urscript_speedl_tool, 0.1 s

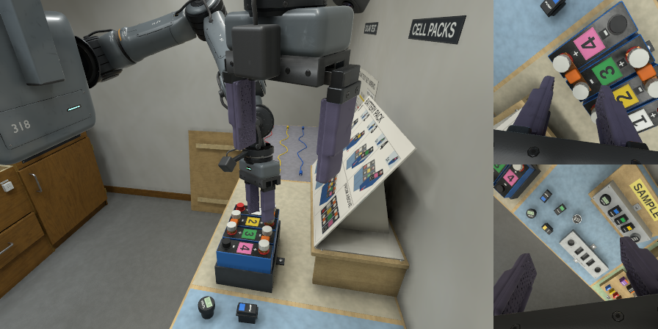R 34 110 249, 3 100 6, 73 2 -69, 94. L 25 377 502, 3 98 -21, -53 20 83, 48. Base. Camera 563, -1 45 89, 100 2 0

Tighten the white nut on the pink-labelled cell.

speedl(in_tool([0.000, 0.000, 0.000, 0.00, 0.00, 0.00]), a=5) # right
rq_move(0) # right
speedl(in_tool([-0.054, 0.111, -0.151, 0.77, 0.60, -1.45]), a=5) # left
rq_move(37) # left
set_base([0.000, 0.000, 0.00])
